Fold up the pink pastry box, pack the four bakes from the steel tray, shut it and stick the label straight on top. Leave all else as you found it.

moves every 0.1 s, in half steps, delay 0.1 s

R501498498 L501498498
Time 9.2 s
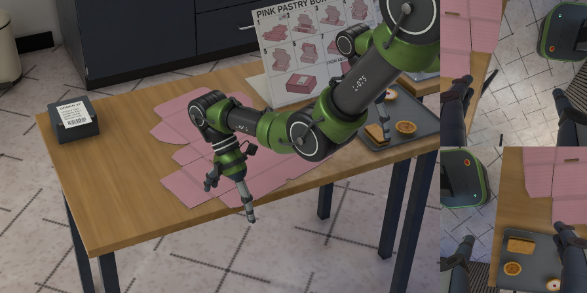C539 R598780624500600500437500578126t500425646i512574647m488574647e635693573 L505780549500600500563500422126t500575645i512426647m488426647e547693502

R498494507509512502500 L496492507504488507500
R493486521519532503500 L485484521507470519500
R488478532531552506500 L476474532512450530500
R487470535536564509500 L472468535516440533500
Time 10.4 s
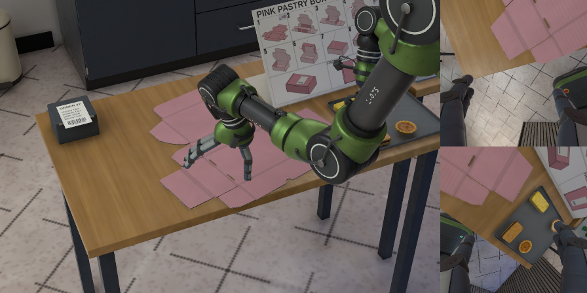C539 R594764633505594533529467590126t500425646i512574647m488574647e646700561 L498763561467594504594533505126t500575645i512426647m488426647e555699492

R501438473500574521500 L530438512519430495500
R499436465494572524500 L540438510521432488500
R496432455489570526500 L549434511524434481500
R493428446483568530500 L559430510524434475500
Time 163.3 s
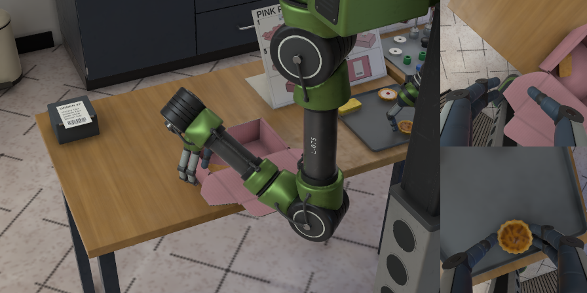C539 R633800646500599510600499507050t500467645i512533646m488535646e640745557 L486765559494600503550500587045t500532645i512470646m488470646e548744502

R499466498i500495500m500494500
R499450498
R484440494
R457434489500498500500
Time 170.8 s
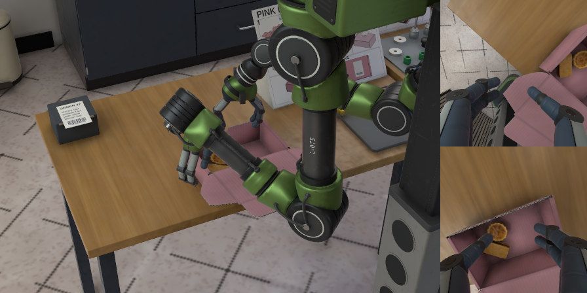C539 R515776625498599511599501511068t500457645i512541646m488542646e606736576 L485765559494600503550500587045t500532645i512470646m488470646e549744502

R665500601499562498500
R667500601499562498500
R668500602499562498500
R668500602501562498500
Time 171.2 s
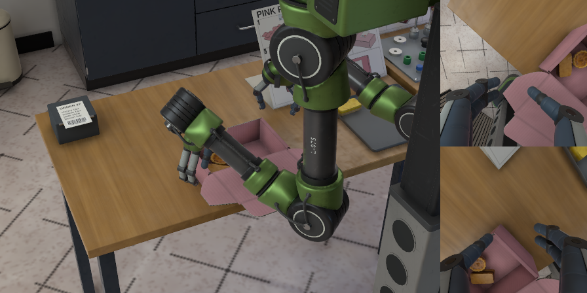C539 R543776642502600510597501475068t500457645i512541646m488542646e619740574 L486765559494600503550500587045t500532645i512470646m488470646e549744502

R666500603501562498500
R658504597501560498500
R646508592502556499500
R628526578502548499500
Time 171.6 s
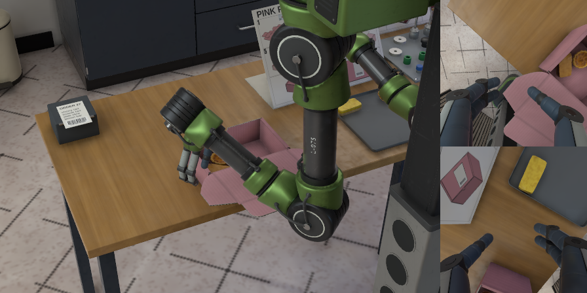C539 R571776660505600508582500442068t500457645i512541646m488542646e627742574 L486765559494600503550500587045t500532645i512470646m488470646e549744502

R610540567501540498500
R582548550501530498500
R560546535501522498500
R533532520
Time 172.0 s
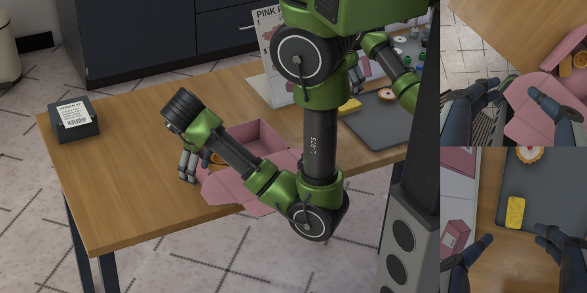C539 R591782672507600506564500423068t500457645i512541646m488542646e631742576 L486765559494600503550500587045t500532645i512470646m488470646e549744502

R515518508500506500500
hold
hold
hold
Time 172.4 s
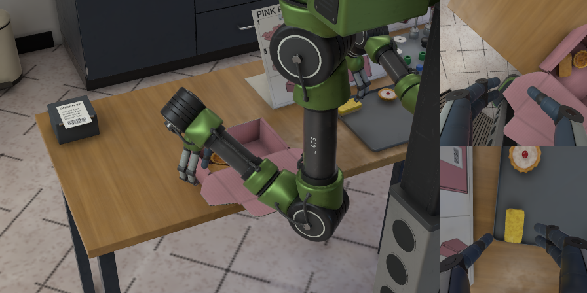C539 R595786675508600506560500420068t500457645i512541646m488542646e631741577 L486765559494600503550500587045t500532645i512470646m488470646e549744502

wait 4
R499498498
hold
hold
R501510498502500499500t500501500i500499500m500499500
R503524497t500505500i500496500m500496500
R503536495t500503500i500497500
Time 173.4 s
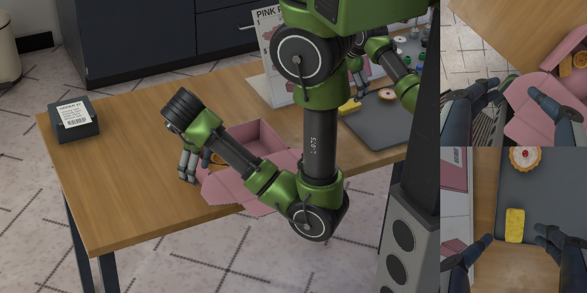C539 R595787675508599506560500420067t500457645i512541646m488542646e631741577 L486765559494600503550500587045t500532645i512470646m488470646e549744502

R503542497m500498500
R501544498t500506499i500495500m500495500
R501542498t500502500i500499500m500499500
R501538498t500505500i500496500m500496500
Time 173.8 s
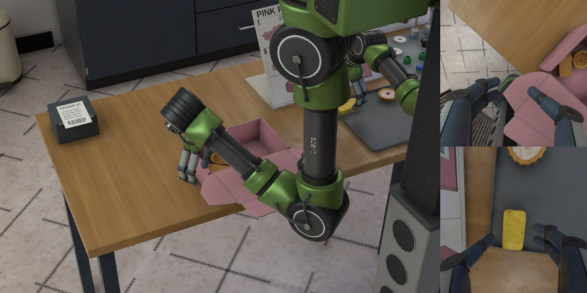C539 R595794675508599506560500420058t500462645i512537646m488538646e632742576 L486765559494600503550500587045t500532645i512470646m488470646e549744502

R501534498t500498500i500501500m500500501
R501522498t500498500
Rm500501500
hold
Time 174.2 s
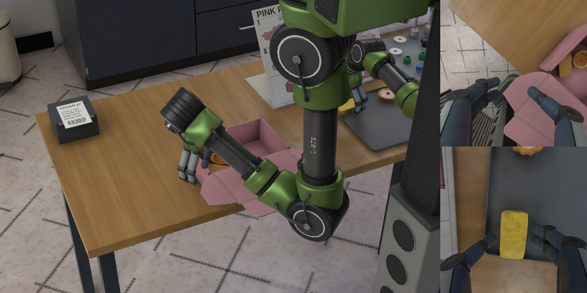C539 R595800674508599506560500420058t500462645i512537646m488537647e632742576 L486765559494600503550500587045t500532645i512470646m488470646e549744502

hold
Rt500508500i500492500m500492500
Rt500512500i500488500m500488500
Rt500512500i500488500
Rt500503500i500498500m500493500
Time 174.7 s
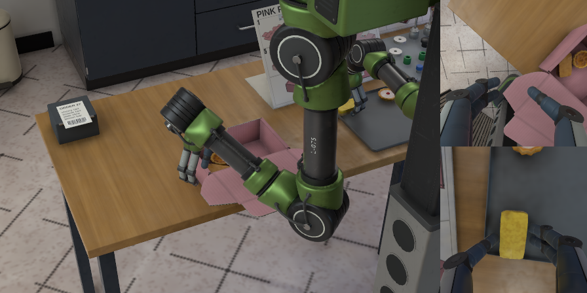C539 R595800674508599506560500420044t500470645i512530647m488531646e632742576 L486765559494600503550500587045t500532645i512470646m488470646e549744502

Rt500503500i500498500m500499500
Rt500504499i500496499m500499500
hold
Rt500505499i500494499m500496500
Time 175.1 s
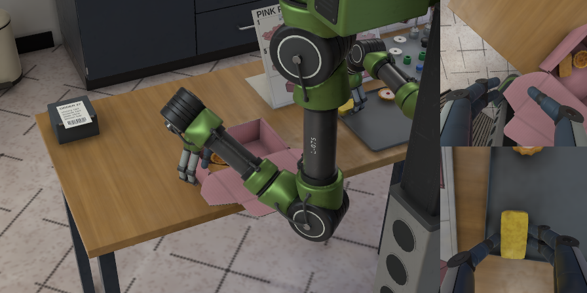C539 R595800674508599506560500420038t500473645i512528647m488528646e632742576 L486765559494600503550500587045t500532645i512470646m488470646e549744502

Rm500496499
hold
Rt500505499i500494499
Rm500498500
hold
Ri500494499
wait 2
R500490500
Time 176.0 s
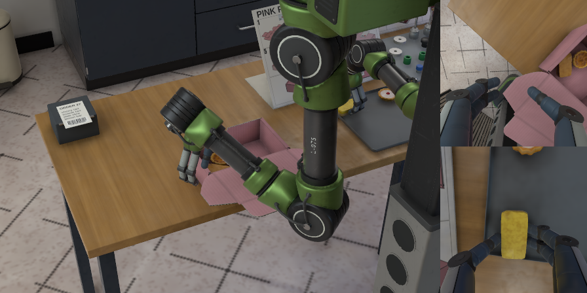C539 R595800674508599506560500420036t500474645i512527647m488526646e632742576 L486765559494600503550500587045t500532645i512470646m488470646e549744502

R500476500
R500460500
R499448498
R489440489499490498500
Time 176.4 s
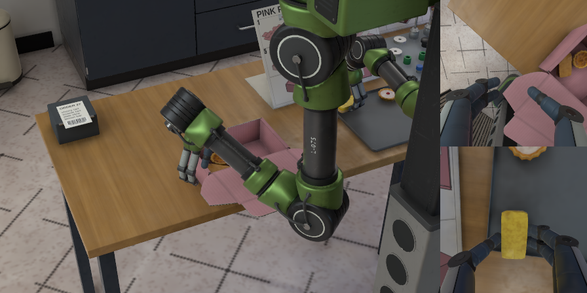C539 R595796675508599507560500420036t500474645i512527647m488526646e632742576 L486765559494600503550500587045t500532645i512470646m488470646e549744502

R471434477499476498500
R450432462499456498500
R429434447500442500500
R416444438500430500500
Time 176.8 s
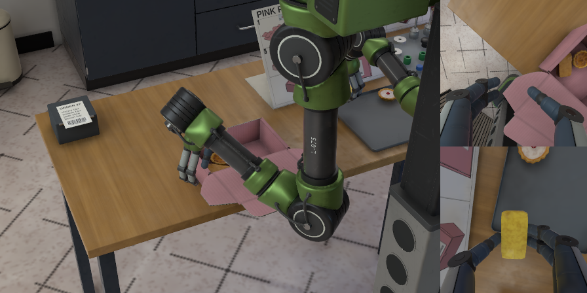C539 R589785670508599508572500430036t500474645i512527647m488526646e631742575 L486765559494600503550500587045t500532645i512470646m488470646e549744502

R408456432500424500500
R404470431498418501500
R403478429498416501500
R401484428498416501500
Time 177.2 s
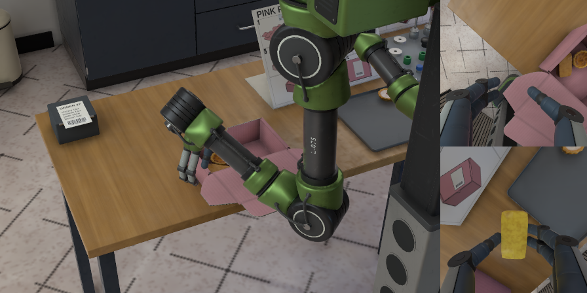C539 R574778659504599511595499469036t500474645i512527647m488526646e629742574 L486765559494600503550500587045t500532645i512470646m488470646e549744502

R398488427498416501500
R398492427498416501500
R399494429497416503500
R401496428497416503500
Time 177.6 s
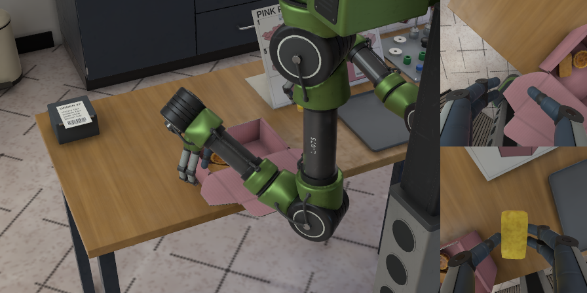C539 R556776647499599511598499518036t500474645i512527647m488526646e625741576 L486765559494600503550500587045t500532645i512470646m488470646e549744502

R401498428498416501500
R401498428500416500500
R401500428501418498500
R404500431505420496500
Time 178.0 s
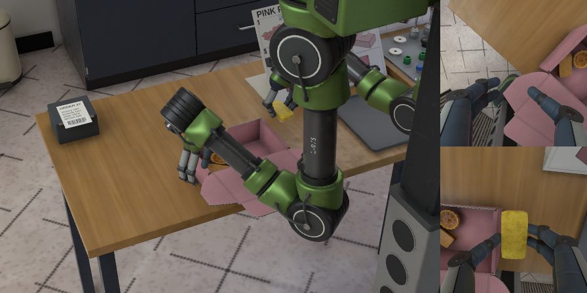C539 R539776635494599509578499563036t500474645i512527647m488526646e616738579 L486765559494600503550500587045t500532645i512470646m488470646e549744502

R409504434509424493500
R419504440510432493500
R433504448510444493500
R454502463509460495500
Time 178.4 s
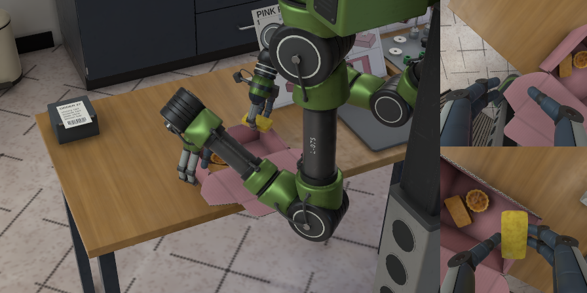C539 R523777624494599512543492590036t500474645i512527647m488526646e604733582 L485765559494600503550500587045t500532645i512470646m488470646e549744502

R476500480505478496500
R493498491502490499500
hold
hold
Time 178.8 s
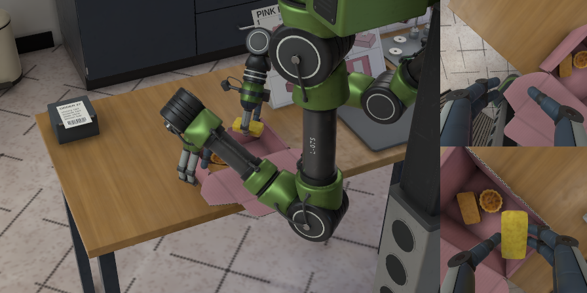C539 R518777620494599514530488595036t500474645i512527647m488526646e598730582 L485765559494600503550500587045t500532645i512470646m488470646e549744502

hold
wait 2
R502500501
hold
hold
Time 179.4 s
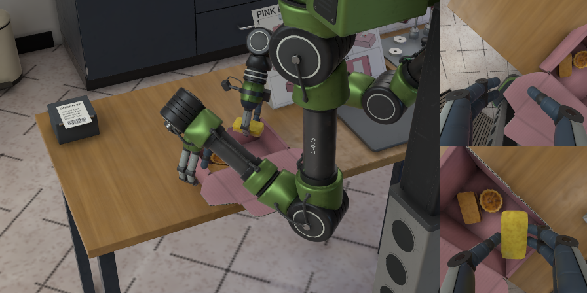C539 R518777620494599514530489595036t500474645i512527647m488526646e599731582 L485765559494600503550500587045t500532645i512470646m488470646e549744502

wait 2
R504506499
R506516498
R506534500
R504550501
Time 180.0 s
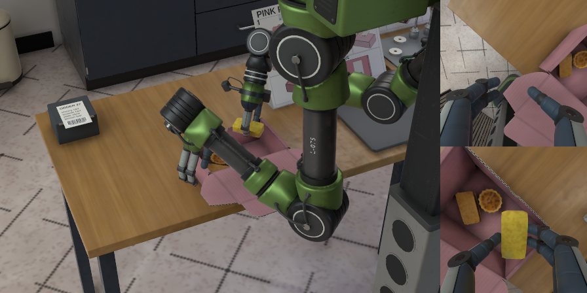C539 R519778621494599514530489595036t500474645i512527647m488526646e599731582 L485765559494600503550500587045t500532645i512470646m488470646e549744502

R502568499
R504576499
R503572497
R504558499
